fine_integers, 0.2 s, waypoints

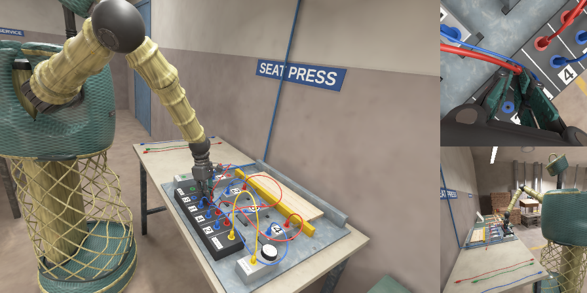R 707 -280 92, 22 -12 -97, -49 -87 0, 14. Base. Camera 689 -1067 649, 6 92 -38, 99 -1 12
70714,-28018,9209,29602,-7712,3779,1390,0,0,0

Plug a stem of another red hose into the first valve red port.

70714,-28018,8009,29607,-7692,3623,0,1,2,0
